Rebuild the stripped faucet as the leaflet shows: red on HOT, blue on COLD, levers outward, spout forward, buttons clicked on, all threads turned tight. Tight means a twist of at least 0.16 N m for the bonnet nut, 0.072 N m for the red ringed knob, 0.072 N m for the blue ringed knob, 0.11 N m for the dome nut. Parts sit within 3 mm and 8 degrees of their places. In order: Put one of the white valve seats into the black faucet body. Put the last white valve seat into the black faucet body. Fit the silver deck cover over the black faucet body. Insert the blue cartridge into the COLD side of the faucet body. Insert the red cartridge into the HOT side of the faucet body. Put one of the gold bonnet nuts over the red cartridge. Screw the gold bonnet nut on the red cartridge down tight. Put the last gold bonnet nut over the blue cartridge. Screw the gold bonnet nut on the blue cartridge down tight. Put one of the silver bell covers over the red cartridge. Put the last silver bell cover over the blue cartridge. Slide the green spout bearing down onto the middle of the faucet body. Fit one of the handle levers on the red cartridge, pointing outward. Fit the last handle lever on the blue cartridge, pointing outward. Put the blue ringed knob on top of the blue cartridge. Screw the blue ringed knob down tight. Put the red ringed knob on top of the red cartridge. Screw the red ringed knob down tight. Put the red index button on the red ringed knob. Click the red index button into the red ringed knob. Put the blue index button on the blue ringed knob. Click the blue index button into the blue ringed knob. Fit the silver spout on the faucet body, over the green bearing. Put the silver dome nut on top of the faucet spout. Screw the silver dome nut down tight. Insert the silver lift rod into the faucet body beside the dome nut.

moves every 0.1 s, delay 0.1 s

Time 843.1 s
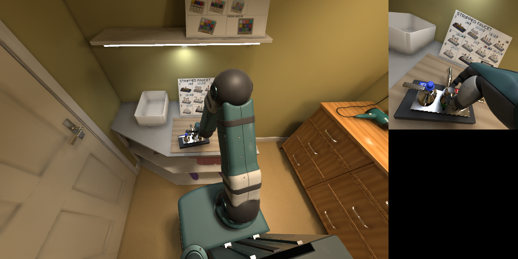C552 R501680380464593508521499598011t512528624i516564625m507544567e524550318 E488552

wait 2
Rt506509498i501491498m500501499
Rt502503499i500497499m500501500
Rt500499500i500501500m500500501
R500500501500500500500t500497500i500503500
Rt500497500i500504500
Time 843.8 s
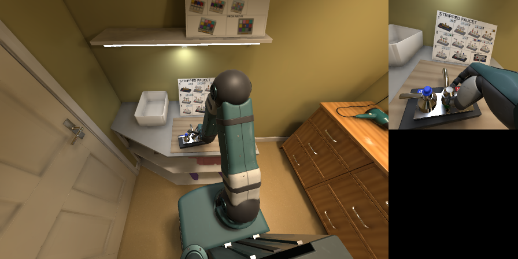C552 R502680380455588516533500594013t511527624i515565625m507545564e524551319 E488552

Rt501498500
hold
hold
R500500500500498498500
R497499501498485485500
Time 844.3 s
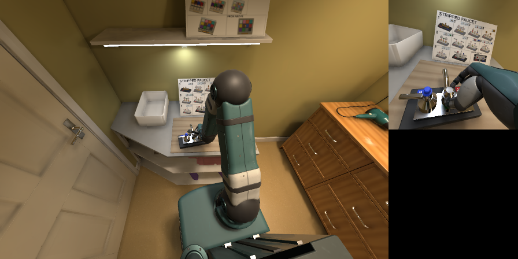C552 R502680380455588515533500594017t512524624i515569625m507544565e524551319 E488552

R495498503496470473500
R494498502498462468500
R494499501501459468500t501500500m500499503
R494499499506458470500t502500500i500501500m500500506
R494499497511457471500m500500506
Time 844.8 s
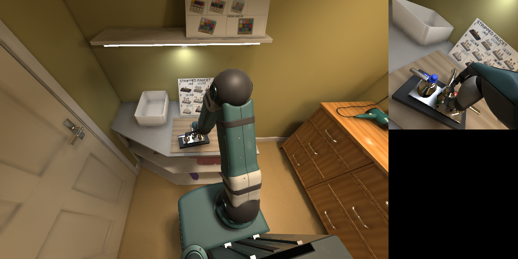C552 R501680381494600500482499598017t512524624i515569625m507544565e523549316 E488552

R495501495516459473500t502500501m500500506
R496502495518463475500m500500502
R498501497513477485500m499500502
R499500498505491494500m499500502
hold
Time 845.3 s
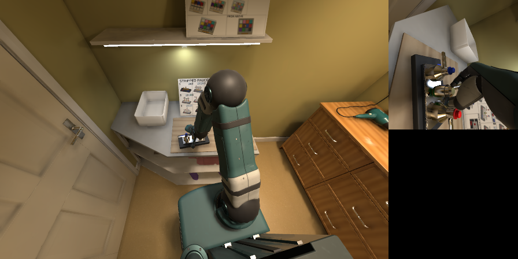C552 R500680380529590533425500566018t515524625i515570625m506544573e520549316 E488552

R500500500500500500500m500500501
hold
hold
R500500500499501501500t501506500i500495500
R500500500498502502500
R500500501498503502500t500506500i499495500
